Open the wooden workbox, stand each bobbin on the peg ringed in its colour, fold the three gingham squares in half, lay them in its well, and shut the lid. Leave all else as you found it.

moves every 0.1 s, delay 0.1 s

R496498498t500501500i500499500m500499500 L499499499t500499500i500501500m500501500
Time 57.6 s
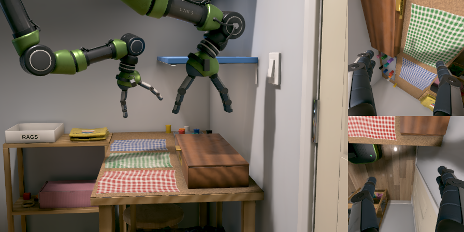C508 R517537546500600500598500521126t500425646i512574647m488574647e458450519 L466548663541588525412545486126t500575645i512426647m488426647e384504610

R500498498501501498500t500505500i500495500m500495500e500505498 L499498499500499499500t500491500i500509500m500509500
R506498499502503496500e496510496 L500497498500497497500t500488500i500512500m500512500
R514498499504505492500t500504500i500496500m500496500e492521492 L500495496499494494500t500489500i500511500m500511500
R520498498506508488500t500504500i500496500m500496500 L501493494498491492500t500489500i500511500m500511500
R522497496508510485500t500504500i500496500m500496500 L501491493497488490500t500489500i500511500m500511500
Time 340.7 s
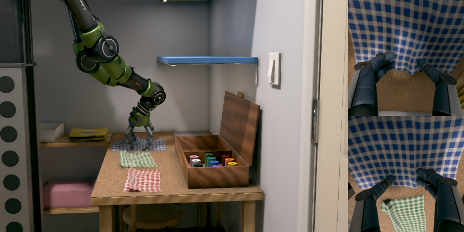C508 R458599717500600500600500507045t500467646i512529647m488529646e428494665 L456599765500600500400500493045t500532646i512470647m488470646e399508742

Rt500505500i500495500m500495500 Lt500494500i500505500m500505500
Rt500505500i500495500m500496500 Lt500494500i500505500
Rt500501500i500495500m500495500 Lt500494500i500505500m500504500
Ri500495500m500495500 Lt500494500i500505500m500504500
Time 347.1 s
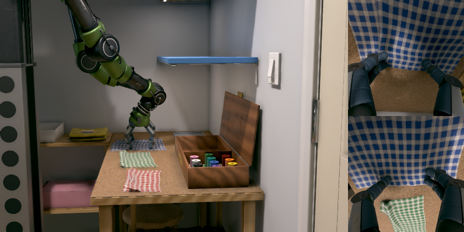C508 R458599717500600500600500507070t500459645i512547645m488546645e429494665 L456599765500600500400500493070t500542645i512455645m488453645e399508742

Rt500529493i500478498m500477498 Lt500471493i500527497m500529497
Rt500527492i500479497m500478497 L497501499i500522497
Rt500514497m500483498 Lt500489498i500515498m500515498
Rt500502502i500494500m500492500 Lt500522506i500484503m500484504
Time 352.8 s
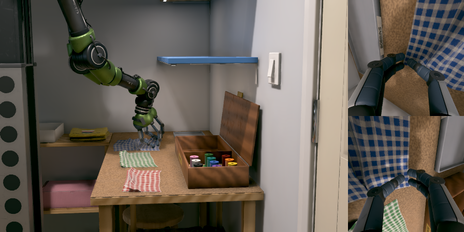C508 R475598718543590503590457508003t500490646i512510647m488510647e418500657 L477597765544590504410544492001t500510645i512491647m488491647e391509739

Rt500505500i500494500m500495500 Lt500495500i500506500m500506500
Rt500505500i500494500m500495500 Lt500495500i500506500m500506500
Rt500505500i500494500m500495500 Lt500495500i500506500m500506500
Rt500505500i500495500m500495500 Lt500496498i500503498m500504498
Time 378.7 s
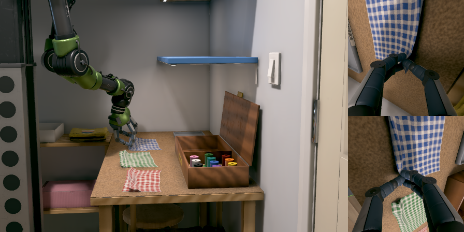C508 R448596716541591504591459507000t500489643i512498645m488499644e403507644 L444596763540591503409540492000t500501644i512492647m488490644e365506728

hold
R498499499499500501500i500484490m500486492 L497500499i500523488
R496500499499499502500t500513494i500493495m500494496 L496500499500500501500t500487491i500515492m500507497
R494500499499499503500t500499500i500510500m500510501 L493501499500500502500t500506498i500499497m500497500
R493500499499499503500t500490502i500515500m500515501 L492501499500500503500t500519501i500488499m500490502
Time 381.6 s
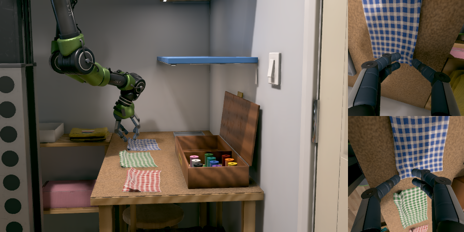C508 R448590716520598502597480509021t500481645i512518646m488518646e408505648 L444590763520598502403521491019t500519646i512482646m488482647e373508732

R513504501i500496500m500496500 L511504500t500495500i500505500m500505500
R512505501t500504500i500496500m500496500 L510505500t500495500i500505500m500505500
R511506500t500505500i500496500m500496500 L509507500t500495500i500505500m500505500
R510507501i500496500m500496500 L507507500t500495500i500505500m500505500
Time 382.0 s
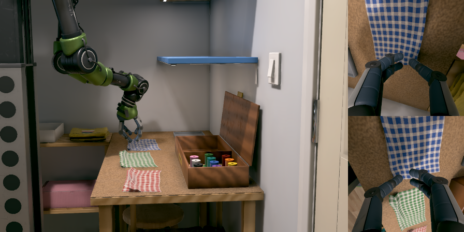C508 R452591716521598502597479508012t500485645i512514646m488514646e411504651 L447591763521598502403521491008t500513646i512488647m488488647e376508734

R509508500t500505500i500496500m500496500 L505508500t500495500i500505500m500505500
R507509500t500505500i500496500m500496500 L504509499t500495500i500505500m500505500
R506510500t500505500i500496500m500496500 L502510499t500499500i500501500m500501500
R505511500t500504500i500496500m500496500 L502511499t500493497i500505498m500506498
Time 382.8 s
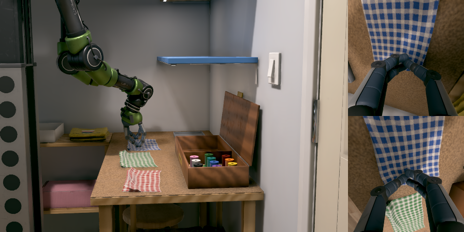C508 R456597717521598501597479508000t500495645i512506646m488506646e415502655 L450597763521598502403521491000t500502643i512497645m488497645e379509735

Rt500523486i500482491m500482491 Lt500496498i500504498m500504498
Rt500516491i500487494m500487494 Lt500502501i500499500m500499500
Rt500509496i500493497m500493497 Lt500503501i500498501m500498501
Rt500502499i500498499m500498499 Lt500498499i500502499m500502499
Rt500498501i500502501m500502501 Lt500488493i500510495m500510495
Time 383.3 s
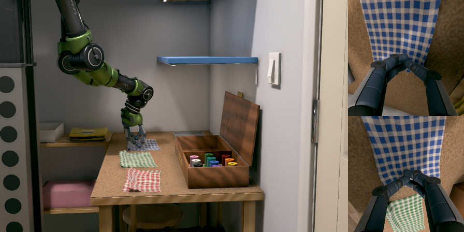C508 R457598717521598502597479508000t500498644i512504646m488504646e415502655 L450598763521598502403521491000t500503643i512496645m488496645e379509735

R499500499t500498500 L499500500t500480487i500517491m500517491
R499501499 Lt500480488i500517491m500517491
Lt500482489i500516492
R499501499t500504498i500497498m500496498 Lt500483490
R499501499t500514493i500489495m500489495 Lt500486491i500513493m500513493
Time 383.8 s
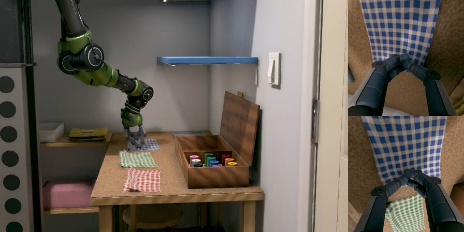C508 R457598717521598502597479508000t500497644i512505646m488505646e415502655 L450598763521598502403521491000t500500641i512498644m488498644e379509735

R499501499t500521487i500483491m500483491 L499500499t500492495i500508496m500508496
R500501499t500520487i500483491m500483491 Lt500498499i500503499m500503499
R500501499t500519488 Lt500503501i500498501m500498501
R500501499 Lt500504502i500497501m500497501
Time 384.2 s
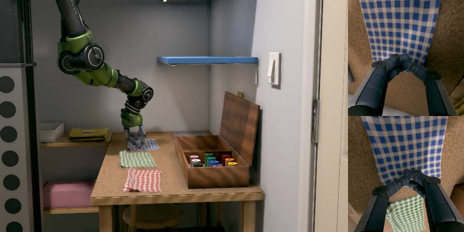C508 R457599717521598502597479508000t500501642i512503645m488503645e416502656 L450598763521598502403521491000t500502642i512497645m488497645e379509735

R499501499 Lt500499500i500501500m500501500
R499501500 Lt500489494i500509495m500509495
Lt500481488i500516491m500517491
Lt500482488i500516491
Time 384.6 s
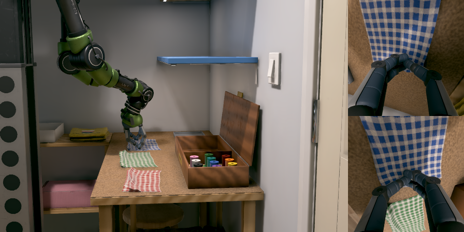C508 R457599717521598502597479508000t500501642i512503645m488503645e416502656 L450598763521598502403521491000t500501642i512497645m488497645e379509735

hold
Lt500484490
Lt500484491m500515492
R499500499
R497500499 L498500499
R495500498 L497500499
R492501498 L496501499t500484490
R490501498 L495500499
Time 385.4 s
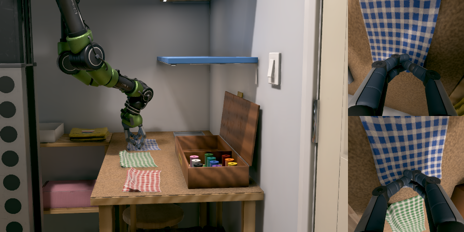C508 R456599717521598502597479508000t500501642i512503645m488503645e416502656 L450598763521598502403521491000t500499641i512498644m488498644e379509735

R488501498 L494500499
R487501498 L493500499
R486501498 L493500499
R486501497 L493500498
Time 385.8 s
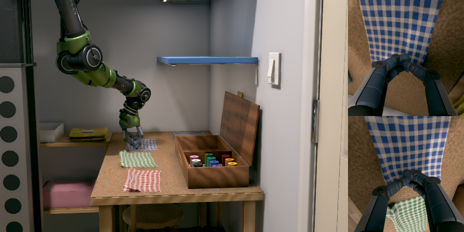C508 R453599717521598502597479508000t500502642i512503645m488503645e414503654 L448599763521598502403521491000t500499641i512498644m488498644e378509735

R487501497 L494501498
R488501497 L494501498
R491501498
hold
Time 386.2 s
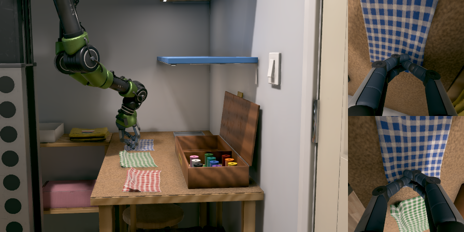C508 R450599716521598502597479508000t500502641i512503645m488503645e411504652 L446599763521598502403521491000t500499641i512498644m488498644e377508734

hold
hold
hold
R498491497500500501500t500513491i500488493m500488493 L499489499499500501500t500488492i500512494m500512493
R499482496500500502500t500497499i500502498m500502498 L499480497499500502500t500502499i500499499m500499499
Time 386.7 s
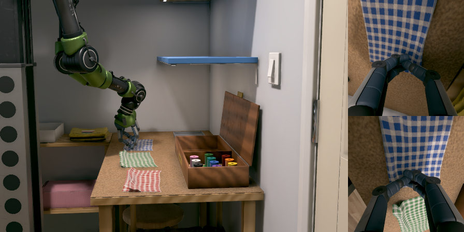C508 R449599716521598502597479508000t500501642i512503645m488503645e411504652 L446599763521598502403521491000t500499641i512498644m488498644e376508734

R500477491500500503500t500482503i500519502m500519502 L500477492t500519504i500484502m500484502
R500479485500500503500t500476504i500524502m500524502 L500480485500500503500t500524505i500484502m500484502
R500485474500500503500t500479504 L499485475500500503500i500482502m500483502
R500490464t500484502 L498489464500500503500t500511501i500489501m500489501
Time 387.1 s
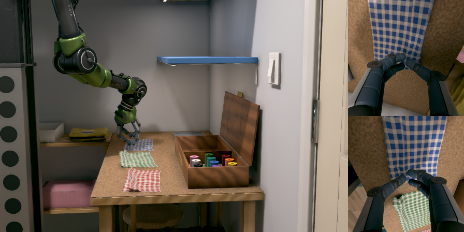C508 R449594714519598502598481508012t500487644i512516646m488516646e409505649 L446594761519598501402519491008t500513644i512488646m488488646e375508734

R500492453500500502500m500505500 L497492454
R499494444500500502500i500502500 L496494445500500502500
R499495437500500502500 L496495438499500502500t500501500
R499496432500500502500 L496495433499500502500
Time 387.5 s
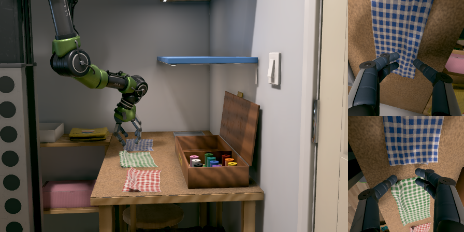C508 R449591700516599502598484509039t500472646i512528646m488528647e402508636 L445591746516599502402516491030t500524645i512477647m488477647e371508736

R499497430499500502500 L495496430499500502500
R499497428499500502500 L495497429499500503500
R498498430499500502500 L495498431
R498499432499500502500 L495499433499500503500
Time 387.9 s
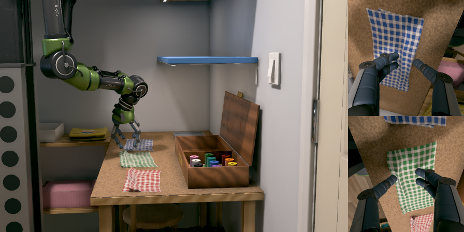C508 R449590678513599502599486509039t500472646i512528646m488528647e393509626 L444590725514599502401514491030t500524645i512477647m488477647e373508739

R498501436499500503500 L495501437499500504500
R498504440499500505500 L496504440498500506500
R499509443499500507500 L497508442498500507500
R499513446498500507500 L497513445498500507500
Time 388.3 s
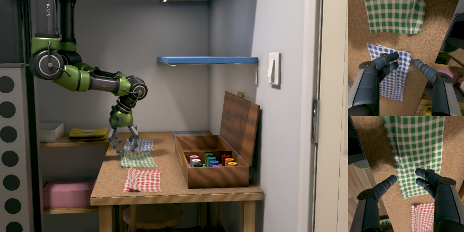C508 R449590658509600502599490509039t500472646i512528646m488528647e386508624 L443590706510600502401510491030t500525645i512477647m488477647e381509739

R499515453498500507500 L498514453498500507500
R498513463499500505500 L498512463499500506500
R499509476499500503500 L498508476
hold
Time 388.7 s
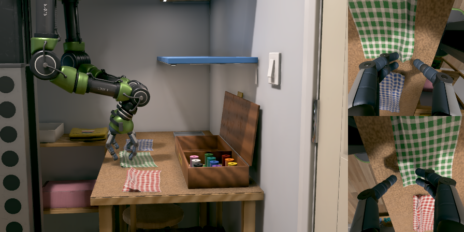C508 R449594645503600501600497509039t500472646i512528646m488528646e386508625 L443594693503600501400503491030t500525645i512477647m488477647e388509735

hold
hold
hold
hold
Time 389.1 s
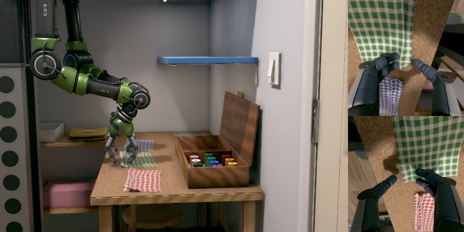C508 R449596642502600500600498509039t500472646i512528646m488528646e387508625 L442595689502600500400502491030t500525645i512477647m488477647e390509733

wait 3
L499500501
hold
hold
R499502501500500501500 L500504501500500501500
R499505502500500502500 L500507500
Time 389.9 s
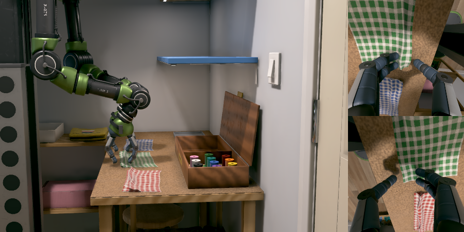C508 R449596642502600500600498509039t500472646i512528646m488528647e387508625 L442595690502600500400502491030t500525645i512477647m488477647e391509733

R499507502 L500509500
R500507502 L500508500
hold
hold
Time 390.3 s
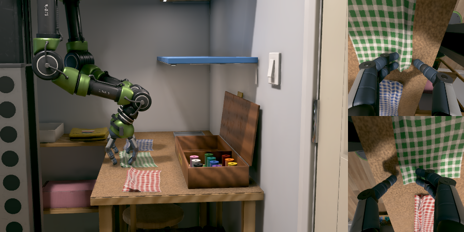C508 R449598643500600500600500509039t500472646i512528646m488528647e389509626 L443598690500600500400500491030t500525645i512477647m488477647e392508733

L499501500
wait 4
R499500500 L499500500
R499501500 L499501500
R499502500 L499502500
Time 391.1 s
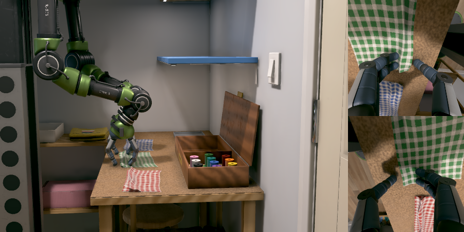C508 R449598643500600500600500509039t500472646i512528646m488528647e389509626 L443598690501600500400501491030t500525645i512477647m488477647e392508732

R499502500 L499502500
R499502500 L499503500
R499502500 L499502500m500499500
hold
hold
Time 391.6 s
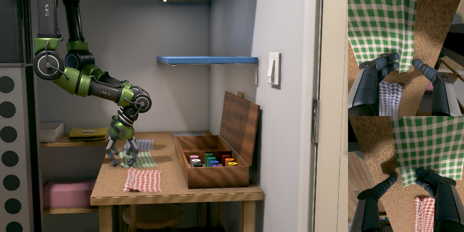C508 R449599643500600500600500509039t500471646i512528646m488528646e389509626 L443599690501600500400501491030t500525645i512477646m488477646e392508732

Rm500500501
Rt500499500 Li500499501
hold
Li500498501m500498501
Rm500501501
Ri500501501
Rt500505500i500497501m500497501 Lt500496500i500503500m500503501
Ri500495500m500496500 L499501500i500504500m500504500
Rt500506500i500495500m500495500 Lt500495500i500505500m500504500
Rt500506500i500494500m500495500 Lt500495500i500505500m500505500
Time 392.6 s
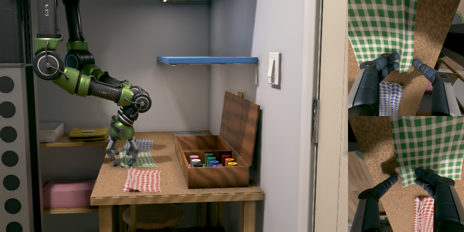C508 R449599643501600500600499509035t500474646i512526647m488527647e389509626 L443599690501600500400501491026t500522645i512479646m488478646e392508732

Rt500506500i500495500m500495500 Lt500495500i500505500
Rt500506500i500494500m500495500 Lt500495500i500505500m500504500
Rt500506500i500494500m500495500 L497502501500500501500t500495500i500505500m500504500
Rt500506500i500494500m500495500 Lt500495500i500505500m500504500
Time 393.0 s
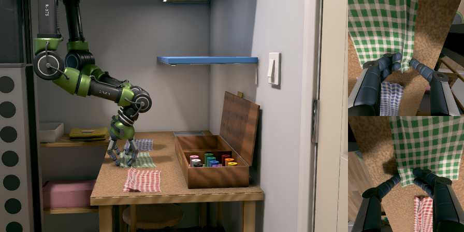C508 R449599643501600500600499509022t500482646i512521647m488522646e389509626 L443599689501600500400501491015t500516645i512484646m488483646e392508732

Rt500506500i500494500m500495500 Lt500495500i500505500m500504500
Rt500506500i500494500m500495500 L498501501t500495500i500505500m500504500
Rt500506500i500494500m500495500 Lt500495500i500505500m500504500
R497501500t500506500i500494500 L498502501t500495500i500505500m500504500
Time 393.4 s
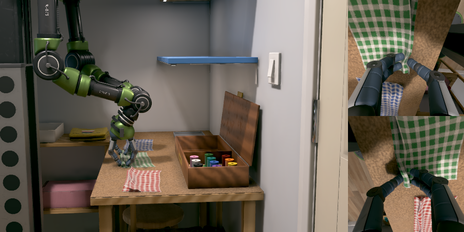C508 R449599643501600500600499509010t500489646i512515647m488517646e389509626 L443599689501600500400501491005t500510645i512490646m488486646e393508732

Rt500506500i500494500m500496501 Lt500495500i500505500m500504500
Rt500506499i500494499m500496500 Lt500494500i500505500m500505500
R498502500t500506500i500494500m500495500 L498502501t500493499i500501500m500505500
Ri500494500m500494500 L498502501t500498499i500501499m500506500
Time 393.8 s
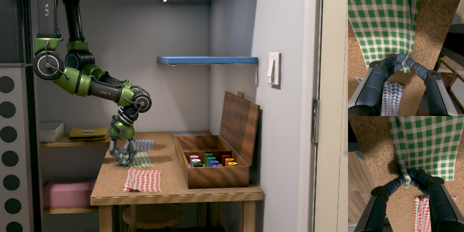C508 R449599643500600500600500509000t500495646i512510647m488514647e389509626 L443598689500600500400500491001t500507647i512491648m488487647e393508732

Ri500494499m500499499 Lt500492497i500506498m500505498
R498502500t500508496i500494497m500495498 L498502501t500483491i500514494m500513494
Rt500517491i500486494m500487495 Lt500474485i500521490m500520491
R498501500t500525484i500479490m500480492 Lt500472482i500523488m500521490
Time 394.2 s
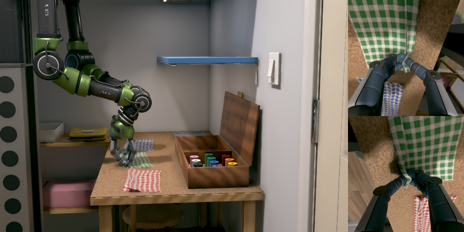C508 R449599643500600500600500509000t500497646i512509647m488513647e389509626 L443598689500600500400500491000t500506646i512491647m488489647e393508732

R498501500t500527482i500477488m500478490
hold
hold
R498502500 L498502501
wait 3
